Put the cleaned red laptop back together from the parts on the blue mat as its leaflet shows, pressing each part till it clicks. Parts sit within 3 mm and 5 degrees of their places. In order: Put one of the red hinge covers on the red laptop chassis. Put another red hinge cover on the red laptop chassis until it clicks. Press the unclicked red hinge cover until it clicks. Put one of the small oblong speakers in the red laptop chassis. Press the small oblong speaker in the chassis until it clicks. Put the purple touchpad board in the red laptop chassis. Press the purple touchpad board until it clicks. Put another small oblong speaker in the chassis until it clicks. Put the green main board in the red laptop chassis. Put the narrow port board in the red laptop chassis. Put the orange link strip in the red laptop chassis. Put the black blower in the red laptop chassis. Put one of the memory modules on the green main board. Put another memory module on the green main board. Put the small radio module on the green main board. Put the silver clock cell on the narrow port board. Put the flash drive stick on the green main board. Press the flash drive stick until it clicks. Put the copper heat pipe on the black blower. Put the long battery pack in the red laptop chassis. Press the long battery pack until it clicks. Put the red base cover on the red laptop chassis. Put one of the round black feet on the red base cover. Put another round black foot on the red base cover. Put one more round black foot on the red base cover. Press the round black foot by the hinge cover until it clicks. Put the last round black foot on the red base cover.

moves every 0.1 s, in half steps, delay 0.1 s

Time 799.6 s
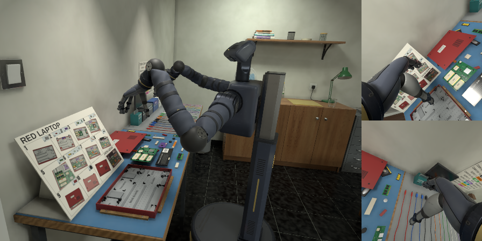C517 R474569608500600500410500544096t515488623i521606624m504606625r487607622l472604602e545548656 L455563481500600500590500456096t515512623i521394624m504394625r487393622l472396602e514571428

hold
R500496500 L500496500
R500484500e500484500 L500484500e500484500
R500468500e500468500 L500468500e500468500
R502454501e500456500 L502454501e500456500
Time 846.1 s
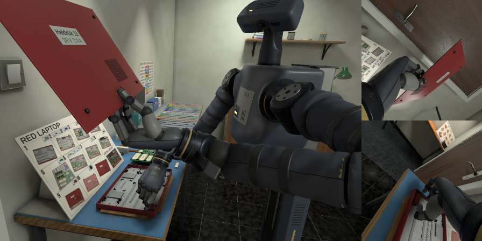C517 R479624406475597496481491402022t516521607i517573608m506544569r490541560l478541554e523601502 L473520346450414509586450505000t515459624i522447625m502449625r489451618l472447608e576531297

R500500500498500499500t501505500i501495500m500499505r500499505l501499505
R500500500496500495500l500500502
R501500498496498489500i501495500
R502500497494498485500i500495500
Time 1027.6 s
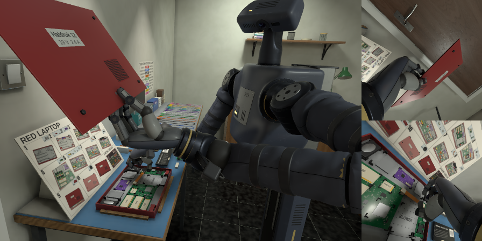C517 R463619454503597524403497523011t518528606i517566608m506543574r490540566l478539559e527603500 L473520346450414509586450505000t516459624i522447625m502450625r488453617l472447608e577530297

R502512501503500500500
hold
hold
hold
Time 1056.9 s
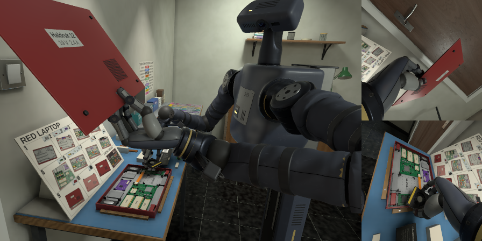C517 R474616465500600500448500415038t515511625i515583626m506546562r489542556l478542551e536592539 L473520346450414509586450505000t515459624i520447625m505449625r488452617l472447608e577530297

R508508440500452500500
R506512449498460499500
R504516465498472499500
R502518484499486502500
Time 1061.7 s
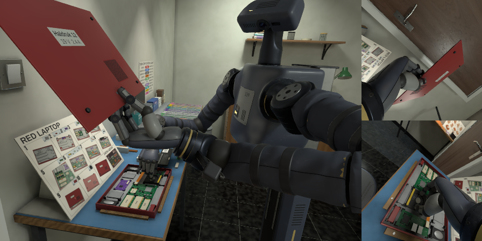C517 R477622451500600500483500401018t515523625i515569625m506543574r490540566l478539559e529593532 L473520346450414509586450505000t515459624i521447625m504449625r488451618l472447608e577530297

R500520503
R500524503500498497500i499503501
R500524503
Rt500501500
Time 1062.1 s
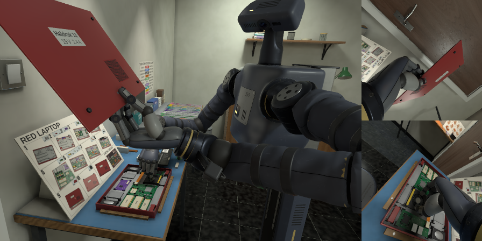C517 R477622451500600499484499401018t515523624i515569625m506543574r490540566l478539559e529593532 L473519346450414509587450505000t515459624i521447625m504449625r488451618l472447608e577530297

hold
Ri499504500
hold
R500514503
R500496503t500501500
R499474502t501502500i501499500e496500499
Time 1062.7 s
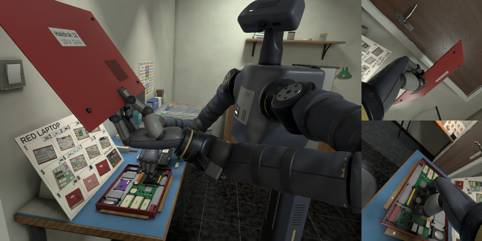C517 R477622451500600500484500401018t515524624i515570625m506543574r490540566l478539559e529593532 L473520346450414509586450505000t515459624i521447625m504449625r488451618l472447608e577530297

R500454500t500499500i500499500
R503452500t500499500i500499500
R500464500
R500480500
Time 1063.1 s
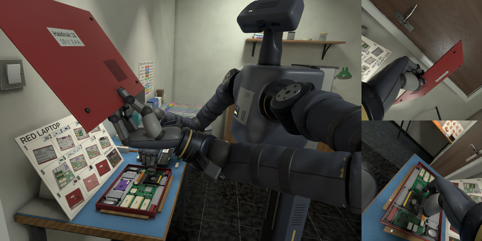C517 R477613451500600500484500401018t515523624i515571625m506543574r490540566l478539560e526592531 L473519346450414509586450505000t515459624i521447625m504449625r488451618l472447608e577531297

R499492502
hold
hold
hold
B496500500
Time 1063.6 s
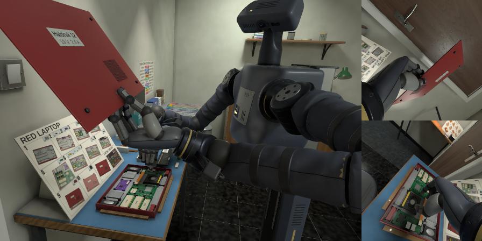C517 R476612451501600500484500401019t515523624i515571625m506543574r490540566l478539560e525591531 L473520346450414509586450505000t515459624i521447625m504449625r488451618l472447608e577531297

B483500500
Lt503462477i498522488 B469500499
B462500498
B464500498
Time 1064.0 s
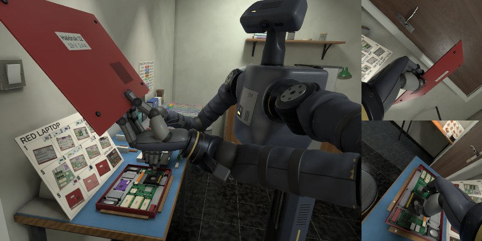C517 R482612451501600500484500401019t515523624i515571625m506543574r490540566l478539560e532591532 L478520346449414509586449506000t515459624i521447625m504449625r488451618l472447608e584531298

B475500498
hold
hold
hold
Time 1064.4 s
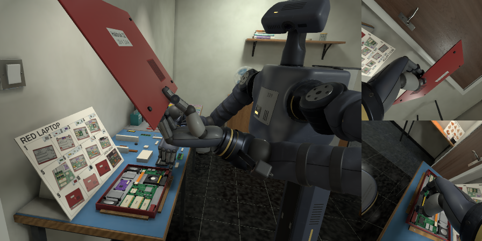C517 R496611453500600500483500401019t515523624i515571625m506543574r490540566l479539560e543591533 L492519348450414509587450505000t515459624i521447625m504449625r488451618l472447608e594530299

hold
hold
hold
hold
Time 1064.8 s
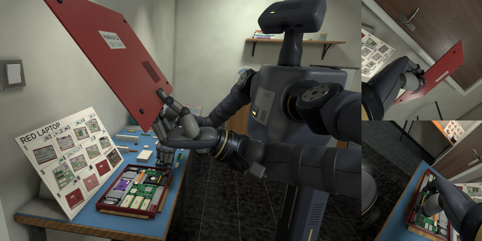C517 R494612453500600500484500401019t515523624i515571625m506543574r490540566l479539560e543591533 L491519348450414509587450505000t515459624i521447625m504449625r488451618l472447608e594531299

hold
hold
hold
hold
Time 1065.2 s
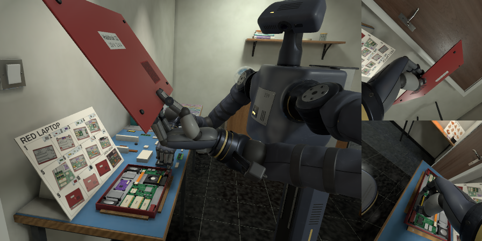C517 R494612453501600500484500401019t515523624i515571625m506543574r490540566l479539560e543591533 L490520348450414509586450505000t515459624i521447625m504449625r488451618l472447608e594531299

Rt500494502i500508502
Rt500482502i500520502
Rt500472500i500529499
Rt500472497i500525496
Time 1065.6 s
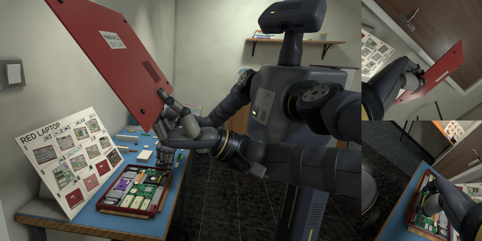C517 R494612453501600500484500401037t515512626i515585628m506543574r490540566l479539560e543591533 L490520348450414509586450505000t515459624i521447625m504449625r488451618l472447608e594531299

hold
hold
hold
hold
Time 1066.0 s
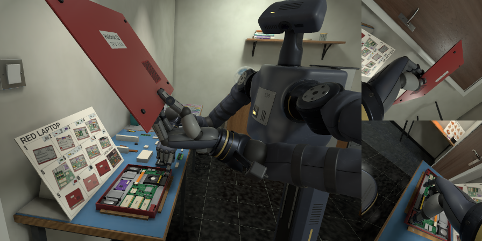C517 R494612453501600500484500401070t515489623i515605624m506543574r490540566l479539560e543591533 L490520348450414509586450505000t515459624i521447625m504449625r488451618l472447608e594531299

hold
R493494515500510500500t500504501i500497501
R486488532500522500500t500515501i500484500
R480488550499532502500t500516499i500482496
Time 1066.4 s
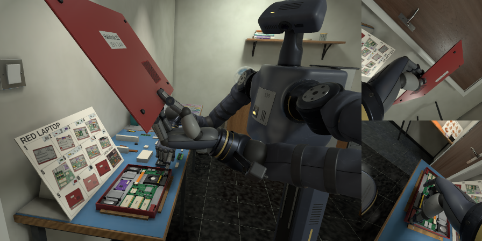C517 R493611455501600500478500402067t515490623i515603624m506543574r490540566l479539560e543591534 L490520348450414509586450505000t515459624i521447625m504449625r488451618l472447608e594531299

R477492563499542502500t500513495i500485491
R481496571497548500500t500510489i501487484
R486498575499552502500t501511485i501489488
R490500576499554502500t501511488i501497493
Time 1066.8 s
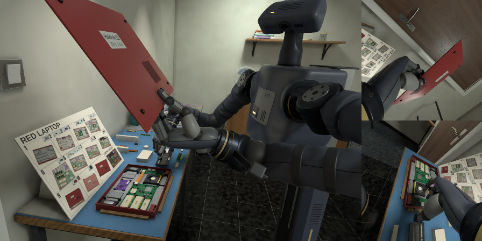C517 R488609469500600498448498415036t515510616i515579611m506543574r490540566l479539560e550589542 L490520348450414509586450505000t515459624i521447625m504449625r488451618l472447608e594531299

R497502573499554502500t501506493i501498499e557500524 Lt504462477m501511494
R507504570502554501500t500503497e562502517
R515506569502554501500i500499500e565502514
R522510567499554502500t500505499i500496499m500500499r500500499l500500499 Lm502509495
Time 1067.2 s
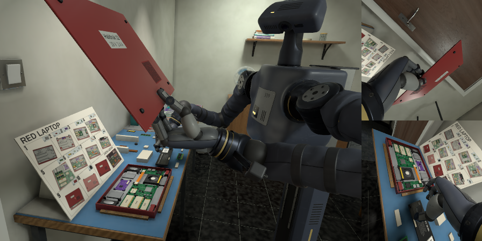C517 R487610485498600498418497443026t516518607i517576608m506543574r490540566l479539560e563589548 L490520348450414509586450505000t515459624i521447625m502449625r488452617l472447608e594531299

R530514566499554502500t500501500i500498499m500501500r500500501l501500500
R537516564502554501500i500499500r500500501
R544520561502554501500i500501500m500500501l500500501
R550528556502552501500
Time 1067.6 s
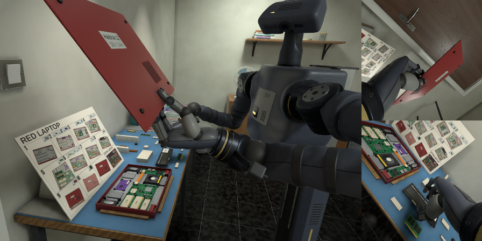C517 R495614501495600498401495487024t516520606i516574607m506544574r490540567l479539560e585590549 L490520348450414509586450505000t515459624i521447625m502449625r488452617l472447608e594531299

R554534551503548500500
R545540540503536500500
R531542526503524500500r500500499
R516536512501512498500
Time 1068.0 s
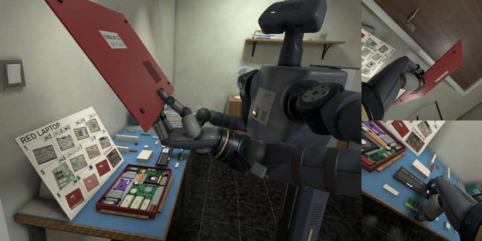C517 R504622511495600501401495515024t516519606i516574607m506544575r490540567l478539560e601592543 L490520348450414509586450505000t515459624i521447625m502449625r488452617l472447608e594531299

R505526504
R503516500500500500500
hold
hold
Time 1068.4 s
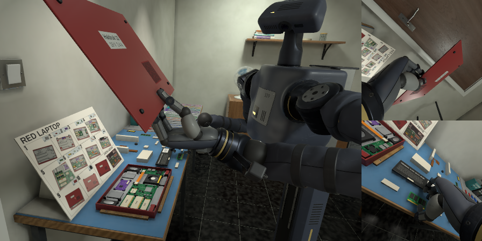C517 R505625511495600501401495516024t516519606i516574607m506544575r490540566l478539560e603593541 L490520348450414509586450505000t515459624i521447625m502449625r488452617l472447608e594531299

hold
hold
R500510500 Lm503510495
R503520500
R503522500
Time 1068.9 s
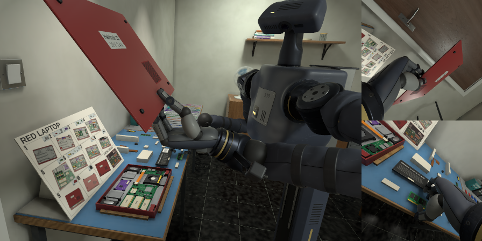C517 R505627511495600501401495516024t516519606i516574607m506544575r490540566l478539560e604593541 L490520348450414509586450505000t515459624i521447625m503449625r488452618l472447608e594531299

R503516500 Lm501512494
R500508500
hold
R500500500 Lt503462477m503510495
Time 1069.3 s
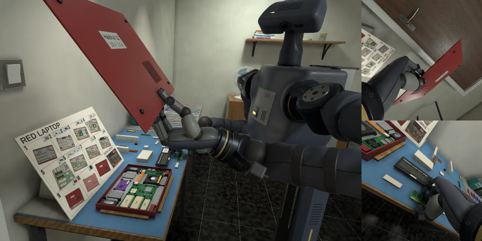C517 R505630511495600501401495516024t516519606i516574607m506544575r490540566l478539560e605593540 L490520348450414509586450505000t515459624i521447625m501450625r488452617l472447608e594531299

hold
Rt501503500i501496500
Rt501504500
Ri500495500
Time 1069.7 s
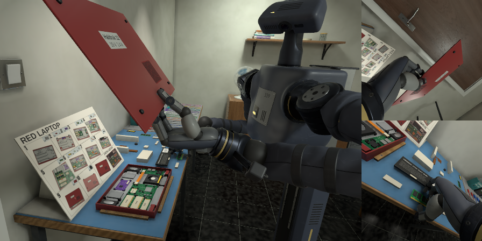C517 R505630511495600501401495516022t516521606i517572607m506544575r490540566l478539560e605593540 L490520348450414509586450505000t515459624i521447625m501449625r488452617l472447608e594531299

Ri500495500
Rt500503500i500495500 Lm504511494
Ri500495500
Rt500503500i500495500
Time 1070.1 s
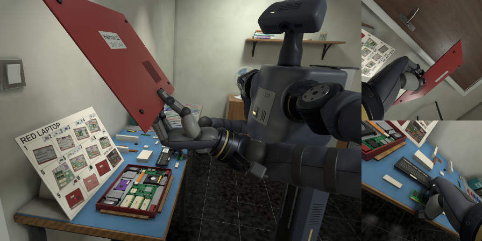C517 R505630511495600501401495516016t517524606i517567607m506543575r490540566l478539560e605593540 L490520348450414509586450505000t515459624i521447625m504449625r488452617l472447608e594531299

Rt501503500i501495500 Lm497513492
Rt501504500i501495500
Rt500500499i500499499
Rt500503498i500497498m500500498r500500499l501500498 Lm501512493
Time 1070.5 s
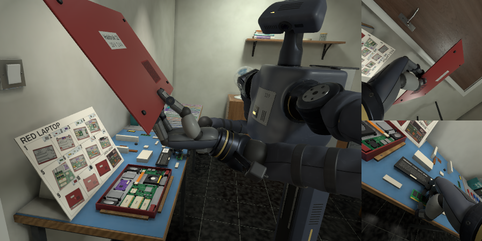C517 R505629511495600501401495516012t517526607i518563608m506543575r490540566l478539560e605593540 L490520348450414509586450505000t515459624i521447625m504449625r488452617l472447608e594531299

Rt500504498i500496498m500500497r500500497
Rm500500497l501500497
Rt500504498i501494498m500500497r500500497 Lm503511494
Rm500500497r500500497l501500497
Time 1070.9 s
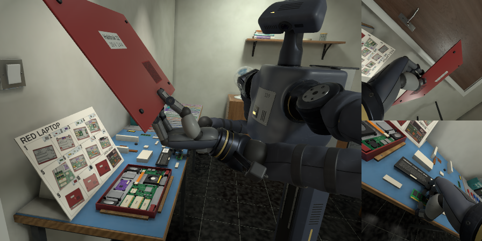C517 R505630511495600501401495516011t517527607i518564608m506543572r490540564l479539558e605593540 L490520348450414509586450505000t515459624i521447625m502450625r488452617l472447608e594531299

Rm500500497r500500497
hold
R500500500m500500497r500501497l500500498
R500490500
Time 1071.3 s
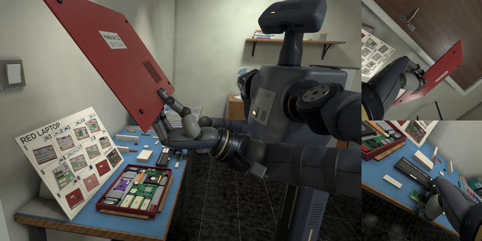C517 R505629511495600501401495516011t517527607i518564608m506544568r490540560l479540554e605593540 L490520348450414509586450505000t515459624i521447625m502450625r488452617l472447608e594531299

R498478496m500500497r500501497l500500498
R490470480
R482468461m500501497r499501498l500501498
R470474437
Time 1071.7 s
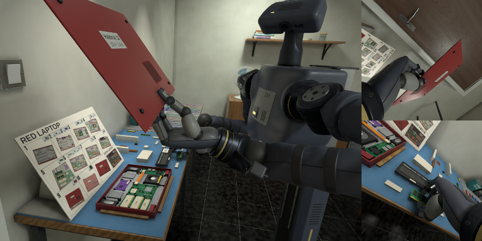C517 R504625508495600501401495516011t518528607i518564608m506544565r490541557l479540552e602594540 L490520348450414509586450505000t515459624i521447625m502450625r488452617l472447608e594531299

R462480418
R459484408m500501499r500502499l500501499
R459486406
R457490404
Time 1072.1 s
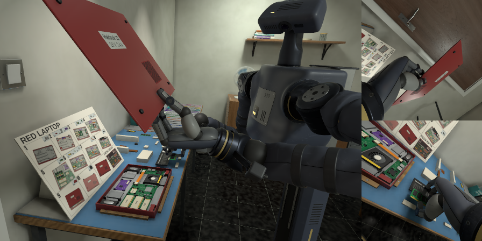C517 R495620487495600501401495516012t518528607i518564608m506545563r490543556l478541551e582606525 L490520348450414509586450505000t515459624i521447625m502450625r488452617l472447608e594531299

R457492404
R459494406
R460496404e427504441
R458498403e410490469 Lt502462477m503512493r500501500
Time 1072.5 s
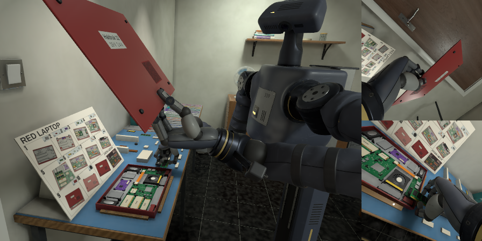C517 R487619465495600501401495516012t518528607i518564608m506545562r490543555l478541551e567610508 L490520348450414509586450505000t515459624i521447625m502450625r488452617l472447608e594531299

R456498406e402480480
R458500407e413478466
R459502408e435484440 Lm497511494r501502499
R459502406e451486422
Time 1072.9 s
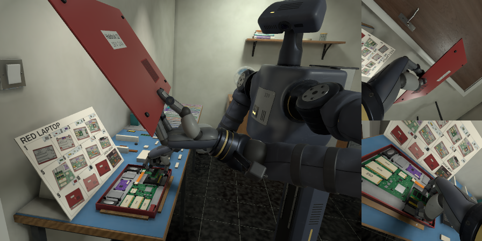C517 R478619444495600502401495516012t518528607i518564608m506545562r490543555l478541551e548606499 L490520348450414509586450505000t515459624i521447624m507449625r488451618l472447608e594531299

R460502404e458482420
R460504407e459476426 Lm501512493
R463508414e448466446
R467512427e443462469
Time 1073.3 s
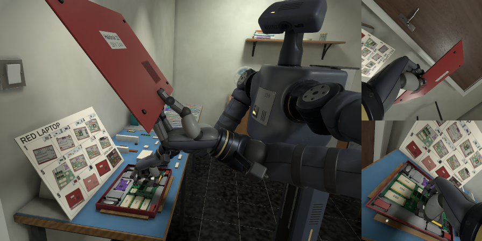C517 R470620423495600502401495516012t518528607i518564608m506545562r490543555l478541551e538600482 L490520348450414509586450505000t515459624i521447625m502449625r489451618l472447608e594531299

R474514445e451464482
R486518469t498503498i501493497e469478494
R496520489e485490503
R500514500
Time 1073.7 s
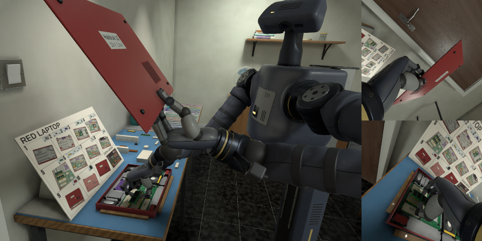C517 R466624415495600502401495516012t517528607i517564608m506545562r490543555l478541551e531595480 L490520348450414509586450505000t515459624i521447625m502449625r489451618l472447608e594531299

hold
hold
hold
Lm503513493r500502499
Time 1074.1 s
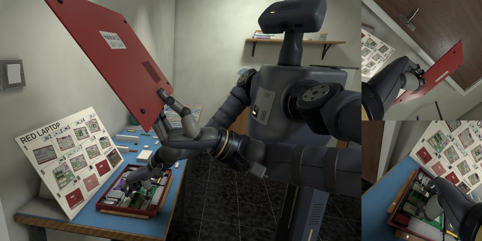C517 R466625415495600501401495516012t516528607i517564608m506545562r490543555l478541551e531595480 L490520348450414509586450505000t515459624i521447625m502449625r489451618l472447608e594530299

hold
Lm502512494
Lm499511495
R500500500500502500500
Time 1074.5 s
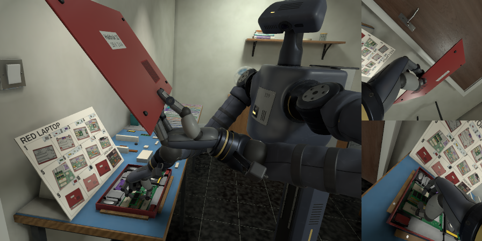C517 R466625415495600501401495516012t516528607i517564608m506545562r490543555l478541551e531595481 L490520348450414509586450505000t515459624i521447624m507449625r488451618l472447608e594530299

R503502500497502500500e496500505
R504504498496500502500e496498512
R504504498495500504500e496498512
R506506499496502502500e496500512
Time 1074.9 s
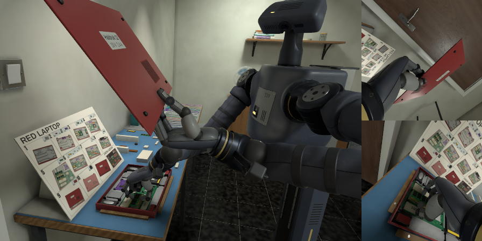C517 R467625414494600499402494517012t516528607i517564608m506545562r490543555l478541551e530594482 L490520348450414509586450505000t515459624i521447625m506449626r488451618l472447608e594530299

R504508501e498500506
R500508500
R500506500
hold
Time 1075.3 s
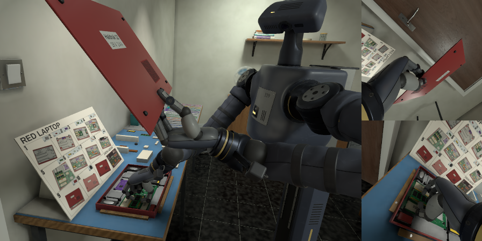C517 R467627415493600498402494518009t516530606i518562608m506545562r490543555l478541551e530594483 L490520348450414509586450505000t515459624i521447624m506449626r488451618l472447608e594530299

Rt502503499i501494498
hold
hold
Rt500501500
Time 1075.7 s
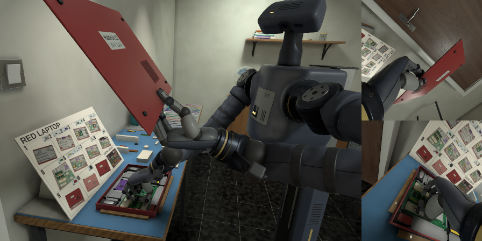C517 R467627415493600498402494518005t518532605i518561608m506545562r490543555l478541551e530594483 L490520348450414509586450505000t515459624i521447625m506449626r488451618l472447608e594530299

Rt500501500 Lt503462478i498521489m499512494r500503498
hold
hold
R502498501
hold
